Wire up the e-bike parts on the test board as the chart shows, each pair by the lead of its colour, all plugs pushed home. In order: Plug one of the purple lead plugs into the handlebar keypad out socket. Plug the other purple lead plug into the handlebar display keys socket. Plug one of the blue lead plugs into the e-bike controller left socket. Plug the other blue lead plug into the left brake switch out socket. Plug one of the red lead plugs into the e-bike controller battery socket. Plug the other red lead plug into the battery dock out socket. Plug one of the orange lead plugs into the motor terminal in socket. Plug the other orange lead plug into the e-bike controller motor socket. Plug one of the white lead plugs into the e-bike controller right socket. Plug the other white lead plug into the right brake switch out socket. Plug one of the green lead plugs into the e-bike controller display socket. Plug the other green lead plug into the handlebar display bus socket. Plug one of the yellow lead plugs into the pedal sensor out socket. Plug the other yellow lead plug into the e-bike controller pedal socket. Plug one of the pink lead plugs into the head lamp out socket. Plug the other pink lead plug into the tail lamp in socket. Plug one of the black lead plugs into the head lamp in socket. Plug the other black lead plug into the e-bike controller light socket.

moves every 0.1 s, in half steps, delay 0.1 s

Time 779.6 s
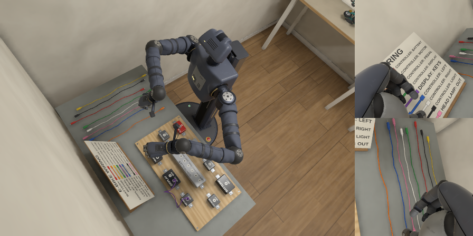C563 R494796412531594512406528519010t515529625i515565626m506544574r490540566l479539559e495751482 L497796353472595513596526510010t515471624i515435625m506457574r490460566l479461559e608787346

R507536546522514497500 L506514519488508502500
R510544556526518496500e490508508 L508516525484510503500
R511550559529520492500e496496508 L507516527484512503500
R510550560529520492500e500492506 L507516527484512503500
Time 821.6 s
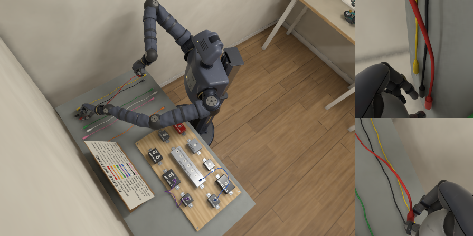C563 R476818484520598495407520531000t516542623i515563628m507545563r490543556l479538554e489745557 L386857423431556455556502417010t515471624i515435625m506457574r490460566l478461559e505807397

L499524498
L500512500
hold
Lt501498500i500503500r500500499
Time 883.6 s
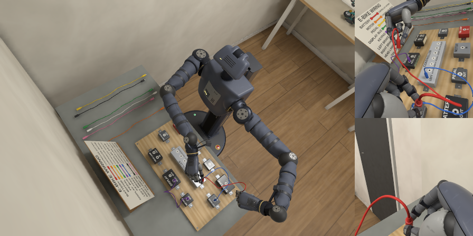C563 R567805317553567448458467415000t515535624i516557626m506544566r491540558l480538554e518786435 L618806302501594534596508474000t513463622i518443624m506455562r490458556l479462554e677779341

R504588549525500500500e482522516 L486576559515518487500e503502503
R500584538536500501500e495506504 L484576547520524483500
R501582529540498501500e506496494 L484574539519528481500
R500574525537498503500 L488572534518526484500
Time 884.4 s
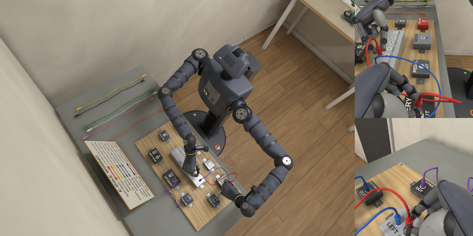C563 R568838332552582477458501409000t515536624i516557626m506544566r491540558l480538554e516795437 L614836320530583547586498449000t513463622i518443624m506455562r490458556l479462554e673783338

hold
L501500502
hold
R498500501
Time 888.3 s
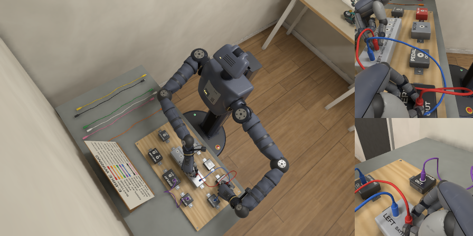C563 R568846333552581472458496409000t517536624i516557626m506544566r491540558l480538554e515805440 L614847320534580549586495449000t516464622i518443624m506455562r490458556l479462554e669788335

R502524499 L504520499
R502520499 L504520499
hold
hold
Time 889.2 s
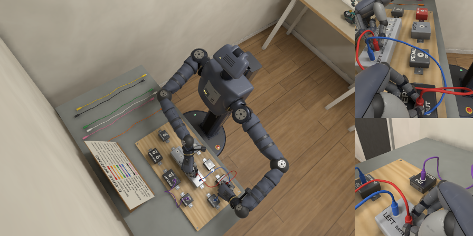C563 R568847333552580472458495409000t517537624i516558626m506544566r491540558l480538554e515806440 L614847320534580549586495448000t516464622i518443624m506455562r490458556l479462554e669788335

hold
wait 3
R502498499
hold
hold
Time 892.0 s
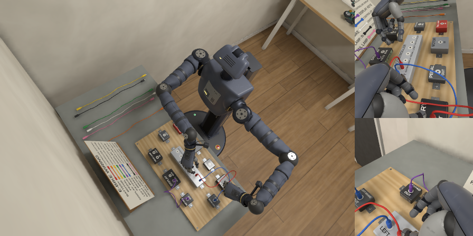C563 R563823336548585477449506414010t515529624i515565625m507543574r490541566l478539559e513790439 L611823316515591540593501463010t515471624i515435625m506456574r490460566l478461559e678779342

R475416527527522504500e518394503 L475404500488494508500
R475426538527522504500e517414507 L468410506488494508500
R473438547527522504500e512432511 L461424515488494508500
R471452552528522503500e512432517 L453440522489496510500
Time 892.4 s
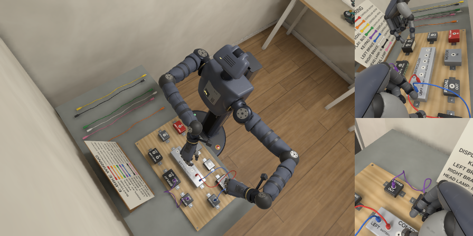C563 R558806343543589487435520427010t515529624i515565625m507543574r490541566l478539559e516768440 L605803315506595532594504467010t515471624i515435625m506456574r490460566l478461559e678778342

R470462556528522503500e509438520 L448452528490498508500
R469470559528522503500e504454520 L446462533492498507500
R468480563528522503500 L442470536493502504500
R469488565529522505500 L441478539496506501500
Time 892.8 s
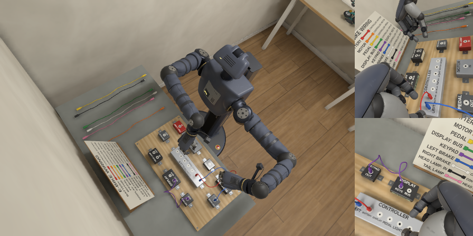C563 R552798356540592498424532444010t515529624i515565625m507543574r490541566l478539559e517755444 L594794321501597524595507469010t515471624i515435625m506456574r490460566l478461559e675780340

R470494567527522506500 L442490541498508501500
R470498567527522504500 L441500543499508503500
R468498570528522503500 L441512545497506503500
R470498569528522503500e492484520 L444522546494502506500
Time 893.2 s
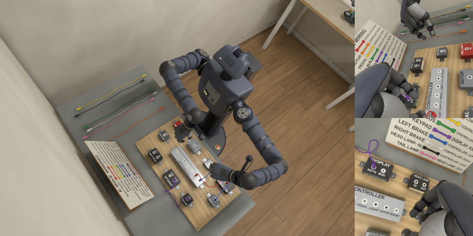C563 R545797371538592510415539465010t515529624i515565625m507543574r490541566l478539559e516751448 L582792330501597522593507463010t515471624i515435625m506456574r490460566l478461559e666786334

R475498563527520504500e494484519 L451520542494500506500
R480498553522516503500 L459512535494498506500
R484498539515512501500 L470506525494498506500
R487500525511508501500 L480502517
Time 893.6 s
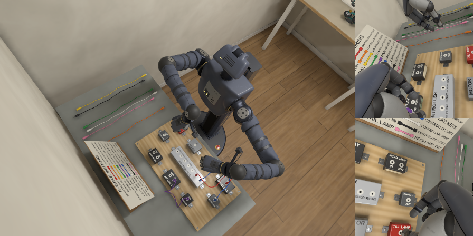C563 R540796383538590520410541484010t515529624i515565625m507543574r490541566l478539559e514748452 L571796338497598518592509463010t515471624i515435625m506456574r490460566l478461559e662789332

R494500513 L491500509499498503500
hold
hold
hold
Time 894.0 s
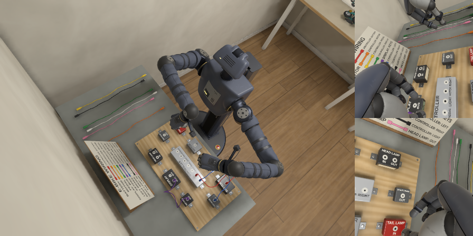C563 R539796386538590522410542487010t515529624i515565625m507543574r490541566l478539559e513748453 L570796340496599516593510464010t515471624i515435625m506456574r490460566l478461559e661789331

B499500499
B493500492
B484500481
B481500476
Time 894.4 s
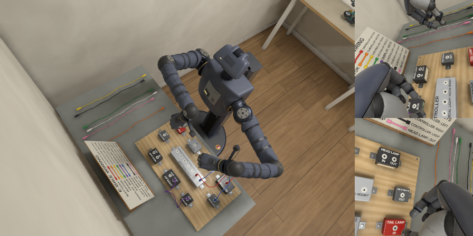C563 R539796387539589522410542489010t515529624i515565625m507543574r490541566l478539559e514748455 L569796341496598517592510462010t515471624i515435625m506456574r490460566l478461559e661789332

B488500484
L499498503
hold
hold
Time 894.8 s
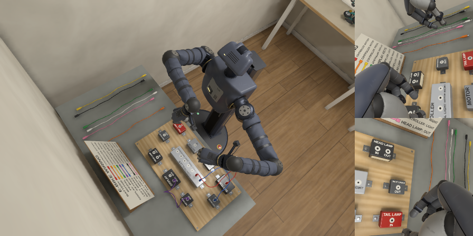C563 R541795394539590520409541492010t515529624i515565625m507543574r490541566l478539559e518748462 L569795347496599516590510459010t515471624i515435625m506456574r490460566l478461559e659789332

hold
hold
R504498505
hold
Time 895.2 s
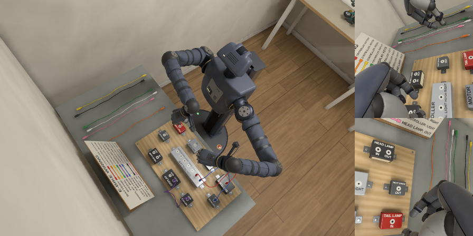C563 R541796393539590520409542492010t515529624i515565625m507543574r490541566l478539559e518748462 L569796346496599517591510459010t515471624i515435625m506456574r490460566l478461559e659789332

hold
hold
R492508515506506500500 L492502507497498503500
R483518531513512502500 L482506515494498506500
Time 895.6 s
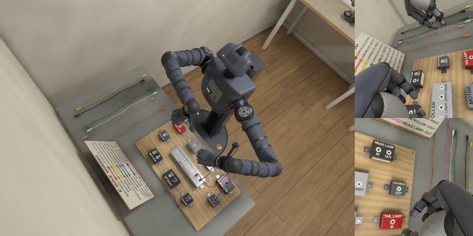C563 R541796393540590520409542493010t515529624i515565625m507543574r490541566l478539559e518748462 L568796345496599517591510459010t515471624i515435625m506456574r490460566l478461559e659789332

R473532545522518501500 L468512519492496507500
R467540553526522502500 L459514522491496509500
R463544559528522501500e484508514 L457516523487494513500
R463546561528524501500e493492517 L458516525487494513500
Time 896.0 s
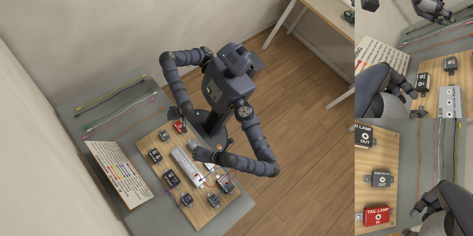C563 R535803403542586529409540512010t515529624i515565625m507543574r490541566l478539559e515750463 L561799349490599510591513461010t515471624i515435625m506456574r490460566l478461559e657790331

R463550565526526502500e497480522 L454518528487494513500
R460554570522528501500e484492533 L451520529486494515500
R456558576513530500500e465510547 L447520530484492516500
R456564578506532498500 L446522533484492516500
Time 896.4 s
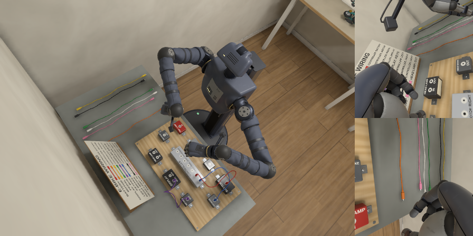C563 R527814418548581534414536536010t515529624i515565625m507543574r490541566l478539559e512748469 L551803354480598499591519464010t515471624i515435625m506456574r490460566l478461559e652793330

R457566580498532494500 L444520534484492516500
R460566577496530493500 L447520530484494516500
R466566568506528492500 L451520529486494515500
R472564560516524492500 L454520526487494513500
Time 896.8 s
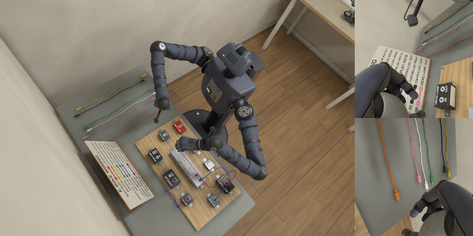C563 R518828434558579521426540555010t515529624i515565625m507543574r490541566l478539559e502755484 L538807361469594487591525466010t515471624i515435625m506456574r490460566l478461559e643798328

R478562547525522494500 L457516523487494513500
R484556539530518496500e494534481 L462514519489496510500
R490544527535512499500 L473512515494496506500
R494532515536506501500 L484508509497498503500
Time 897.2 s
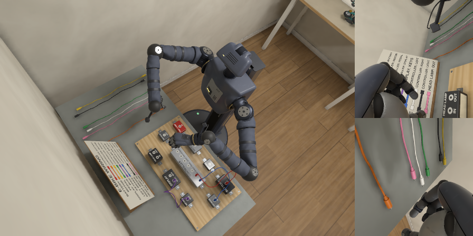C563 R515840443565572525437532571010t515529624i515565625m507543574r490541566l478539559e498763487 L530810365463590479590529467010t515471624i515435625m506456574r490460566l478461559e633803328

R498526507536502501500 L487506506499500503500
R500524506536500501500 L487506506
R500524506534500501500 L487504506
R500524506528500501500e520522447 L488504508
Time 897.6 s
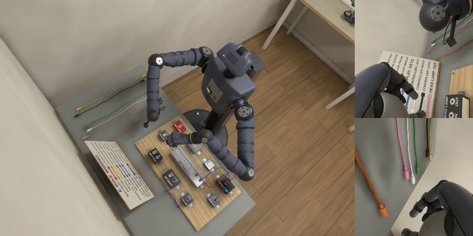C563 R514846447566562543439509579010t515529624i515565625m507543574r490541566l478539559e500771475 L526812367462589477590530467010t515471624i515435625m506456574r490460566l478461559e628806329

R502522506520500502500e521508455 L490504508
R503518503511500503500e515506470 L491502505
R503510501506500500500e508506485
hold
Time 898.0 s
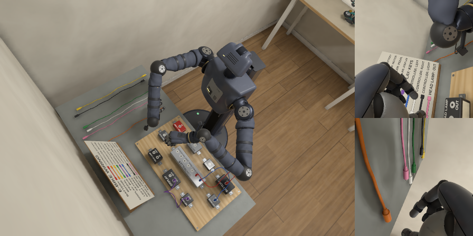C563 R514850448565556551439498580010t515529624i515565625m507543574r490541566l478539559e503774466 L524812368461589477589530467010t515471624i515435625m506456574r490460566l478461559e626807329

hold
L500502500
R500502500
R500516500 L500500500
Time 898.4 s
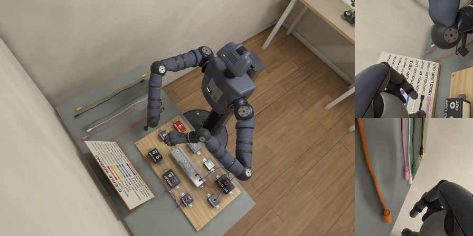C563 R514850448565556551439498579010t515529624i515565625m507543574r490541566l478539559e504774466 L524812368461589477590530467010t515471624i515435625m506456574r490460566l478461559e625807329

R500530500
R502538499501498502500
R500538500
R501532502
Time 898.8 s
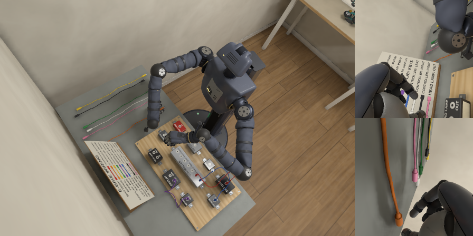C563 R514857448565556552439498579010t515529624i515565625m507543574r490541566l478539559e504778465 L524812368462589477590530467010t515471624i515435625m506456574r490460566l478461559e625807329

R501524502498500501500
R500512500
hold
hold
Rt502505500i501495500
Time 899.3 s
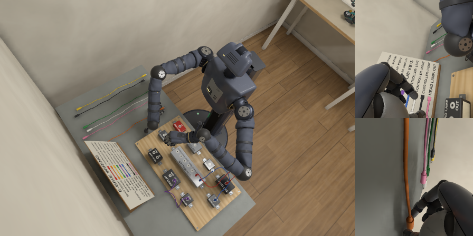C563 R514861448565556552439498579010t514529624i515565625m507543574r490541566l478539559e504782464 L524812368461589477589530467010t515471624i515435625m506456574r490460566l478461559e625807329

hold
Ri501494500
Rt501505500i501493500
Ri501493500
Rt501504500i501492499
